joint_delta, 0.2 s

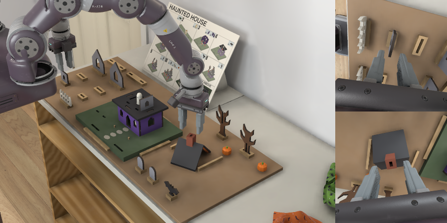R joints 28 45 39 64 0 33 -53, 458 -401 136, 0 0 -100, -42 91 0, 47. L joints 15 39 39 100 5 3 -107, 360 270 101, 0 0 -100, 100 5 0, 28. Torso joints 849. Base. Camera -428 -1518 1107, 49 69 -54, 81 -59 -2

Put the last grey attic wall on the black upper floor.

R500501500499500500500500 L526563501458445474504500 B500500500
